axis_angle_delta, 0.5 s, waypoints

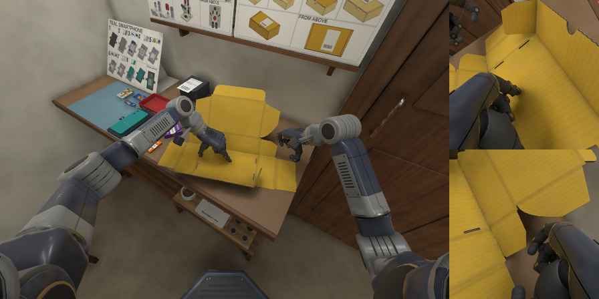R 535 -222 64, -2 0 -100, 93 37 -2, 29, tips 16 16 107, 16 77 107, 6 44 74, -10 40 66, -21 39 60. L 551 39 13, 1 1 -100, 21 98 1, 70, tips 15 11 122, 15 -105 124, 6 -43 74, -10 -40 66, -21 -39 59. Base. Head 0 50. Camera 112 4 586, 64 0 -77, 0 -100 0

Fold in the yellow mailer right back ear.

right position: -0.2 2.2 -3.3; rotation: -0.04 0.04 -1.00 1.5; gripper: 2.9; thumb: -0.1 0.0 -0.1; middle: 0.0 0.0 0.0; ring: 0.0 0.0 0.0; little: 0.1 0.0 0.0
left position: -0.3 0.1 -1.3; rotation: -0.27 0.66 -0.70 1.0; gripper: 5.5; thumb: -0.2 -0.6 0.1; index: 0.4 -0.1 -0.1; middle: 0.0 0.0 0.1; ring: 0.0 -0.1 0.0; little: 0.0 0.0 0.0
base: 0.0 0.0 0.0
